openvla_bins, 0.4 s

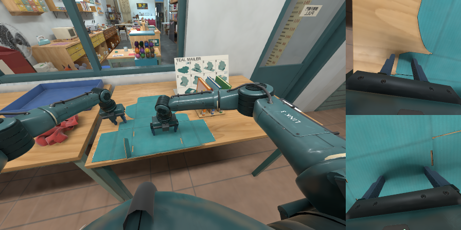R -44 89 624, -4 62 78, 98 -13 15, 106. L -307 40 674, 6 61 79, 97 -20 9, 45. Base. Head -11 41. Camera 493, 0 -75 -66

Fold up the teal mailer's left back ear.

128 128 128 128 128 128 246 130 132 132 128 128 128 103 128 128 128 128 128
